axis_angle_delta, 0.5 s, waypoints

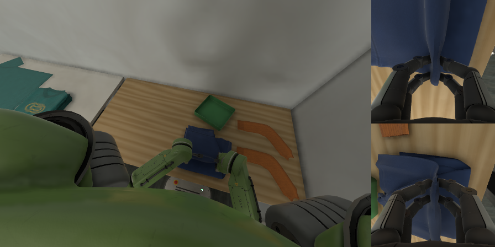R 279 -134 81, 22 0 -98, -98 0 -22, 4, tips 18 -8 144, 18 12 145, -18 12 146, -18 -11 146. L 280 66 79, 22 0 -98, -98 0 -22, 3, tips 18 12 144, 18 -7 145, -18 -8 144, -18 11 144. Base. Camera 93 17 792, 47 12 -88, 26 -97 0

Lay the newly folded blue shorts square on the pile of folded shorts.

right position: -2.4 0.0 -2.1; rotation: -0.26 0.96 -0.04 0.7; gripper: 0.0; thumb: 0.0 2.3 -1.4; index: 0.0 -3.4 -2.1; middle: 0.0 -3.6 -2.3; ring: 0.0 3.6 -2.3
left position: -2.4 0.0 -2.1; rotation: -0.19 0.98 0.08 0.7; gripper: 0.0; thumb: 0.0 -2.0 -1.1; index: 0.0 3.2 -2.1; middle: 0.0 3.4 -2.2; ring: 0.0 -3.5 -2.1
base: 0.0 0.0 0.0
